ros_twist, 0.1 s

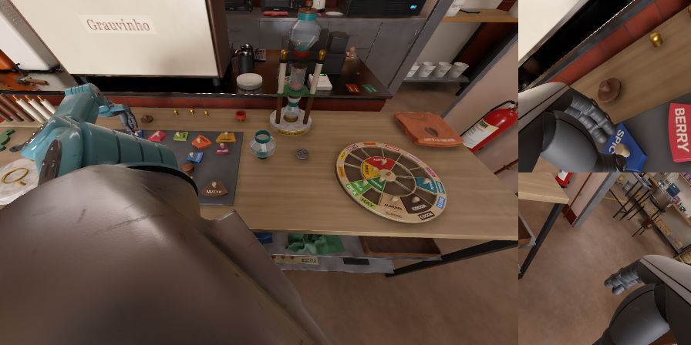R 328 -460 202, 0 0 -100, 94 -34 0, 96, tips 15 -12 123, 21 106 124, 4 106 125. L 66 878 57, 0 0 -100, -34 -94 0, 26, tips 15 -26 125, 23 -67 125, 7 -67 125. Base. Head 52 52. Camera 113 59 522, 39 49 -78, 78 -62 0

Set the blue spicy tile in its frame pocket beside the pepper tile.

right_twist: {linear: {x: 0.000, y: 0.000, z: 0.000}, angular: {x: 0.00, y: 0.00, z: 0.00}}
right_gripper: {position: 0.096}
right_thumb: {thumb_x: 0.000, thumb_y: 0.000, thumb_z: 0.000}
right_index: {index_x: 0.000, index_y: 0.000, index_z: 0.000}
right_middle: {middle_x: 0.000, middle_y: 0.000, middle_z: 0.000}
left_twist: {linear: {x: -0.001, y: -0.002, z: -0.054}, angular: {x: 0.00, y: 0.00, z: 0.00}}
left_gripper: {position: 0.018}
left_thumb: {thumb_x: -0.004, thumb_y: -0.066, thumb_z: 0.002}
left_index: {index_x: 0.000, index_y: 0.050, index_z: 0.000}
left_middle: {middle_x: 0.000, middle_y: 0.060, middle_z: 0.000}
cmd_vel: {linear: {x: 0.000, y: 0.000}, angular: {z: 0.00}}
head: {pan: 0.00, tilt: 0.00}
